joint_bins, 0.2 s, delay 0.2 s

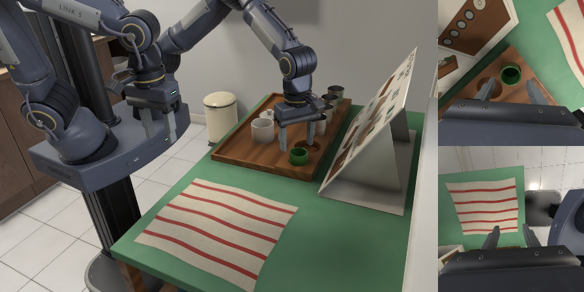R joints -26 14 -7 110 -19 64 -66, 381 -148 219, 0 0 -100, -100 -8 0, 49. L joints 2 52 16 76 -38 62 -12, 572 151 82, 0 0 -100, -64 -76 0, 67. Torso joints 508. Base. Camera 889 -600 571, -53 68 -51, 82 56 -10

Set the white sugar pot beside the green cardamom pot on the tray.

128 128 128 128 128 128 128 115 138 104 128 161 130 117 127 224 128 128 128 128
